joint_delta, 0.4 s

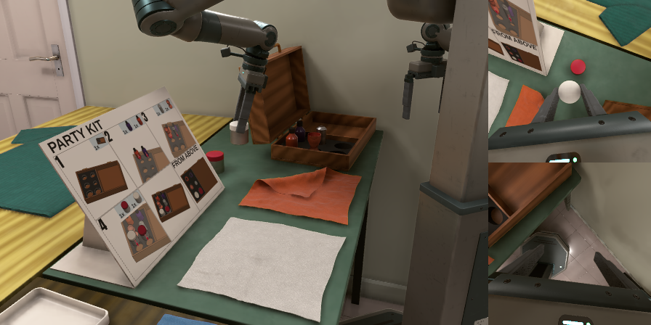R joints 1 27 -23 128 28 -115 38, 372 -239 130, 0 0 -100, 0 -100 0, 128. L joints 47 60 -84 125 46 -90 150, 412 376 154, 4 26 -96, 99 -15 0, 53. Torso joints 944. Base. Camera -759 732 558, 88 -28 -39, -31 -95 -3

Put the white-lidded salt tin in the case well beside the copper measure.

R500500501501501499500500 L503383430567424429474489 B500500500
